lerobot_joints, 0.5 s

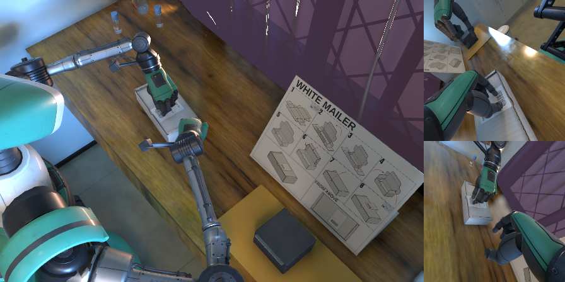R joints 81 49 -80 120 60 -50 25, 472 -14 142, 9 11 -99, 62 77 14, 25, tips 15 19 124, 16 74 126, 6 44 74, -10 41 66, -22 39 60. L joints 49 42 -36 89 88 -87 -66, 502 183 68, 0 0 -100, 7 100 0, 6, tips 16 -31 125, 15 -62 126, 6 -43 74, -10 -40 66, -22 -39 59. Torso joints 209. Base. Camera 120 -595 1185, 33 44 -84, 80 -60 0
{"right_j1.pos": 81.2, "right_j2.pos": 49.1, "right_j3.pos": -80.0, "right_j4.pos": 120.4, "right_j5.pos": 60.0, "right_j6.pos": -50.3, "right_j7.pos": 24.8, "right_grip.pos": 26, "right_thumb_x.pos": 15.0, "right_thumb_y.pos": 19.1, "right_thumb_z.pos": 124.2, "right_index_x.pos": 15.5, "right_index_y.pos": 74.2, "right_index_z.pos": 125.6, "right_middle_x.pos": 6.4, "right_middle_y.pos": 43.8, "right_middle_z.pos": 74.1, "right_ring_x.pos": -9.9, "right_ring_y.pos": 40.6, "right_ring_z.pos": 66.2, "right_little_x.pos": -21.6, "right_little_y.pos": 39.0, "right_little_z.pos": 59.5, "left_j1.pos": 49.1, "left_j2.pos": 42.1, "left_j3.pos": -35.7, "left_j4.pos": 89.0, "left_j5.pos": 87.9, "left_j6.pos": -87.1, "left_j7.pos": -65.7, "left_grip.pos": 7, "left_thumb_x.pos": 15.9, "left_thumb_y.pos": -31.2, "left_thumb_z.pos": 125.0, "left_index_x.pos": 15.2, "left_index_y.pos": -62.1, "left_index_z.pos": 125.9, "left_middle_x.pos": 6.1, "left_middle_y.pos": -43.2, "left_middle_z.pos": 74.2, "left_ring_x.pos": -9.7, "left_ring_y.pos": -39.7, "left_ring_z.pos": 65.7, "left_little_x.pos": -21.7, "left_little_y.pos": -39.4, "left_little_z.pos": 59.1, "t1.pos": 209.2, "forward.pos": 0.0, "left.pos": 0.0, "turn_left.pos": 0.0}

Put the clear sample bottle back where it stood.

{"right_j1.pos": 81.2, "right_j2.pos": 49.0, "right_j3.pos": -80.0, "right_j4.pos": 120.4, "right_j5.pos": 60.0, "right_j6.pos": -50.3, "right_j7.pos": 24.9, "right_grip.pos": 26, "right_thumb_x.pos": 15.1, "right_thumb_y.pos": 18.9, "right_thumb_z.pos": 124.2, "right_index_x.pos": 15.4, "right_index_y.pos": 73.6, "right_index_z.pos": 125.5, "right_middle_x.pos": 6.3, "right_middle_y.pos": 43.2, "right_middle_z.pos": 73.9, "right_ring_x.pos": -9.9, "right_ring_y.pos": 40.7, "right_ring_z.pos": 66.0, "right_little_x.pos": -21.0, "right_little_y.pos": 39.1, "right_little_z.pos": 58.8, "left_j1.pos": 47.5, "left_j2.pos": 46.6, "left_j3.pos": -31.5, "left_j4.pos": 92.2, "left_j5.pos": 89.5, "left_j6.pos": -85.7, "left_j7.pos": -59.6, "left_grip.pos": 12, "left_thumb_x.pos": 15.3, "left_thumb_y.pos": -27.1, "left_thumb_z.pos": 124.9, "left_index_x.pos": 14.7, "left_index_y.pos": -66.1, "left_index_z.pos": 125.6, "left_middle_x.pos": 5.7, "left_middle_y.pos": -43.3, "left_middle_z.pos": 73.9, "left_ring_x.pos": -9.7, "left_ring_y.pos": -39.8, "left_ring_z.pos": 66.1, "left_little_x.pos": -21.5, "left_little_y.pos": -39.4, "left_little_z.pos": 59.2, "t1.pos": 209.3, "forward.pos": 0.0, "left.pos": 0.1, "turn_left.pos": 0.0}
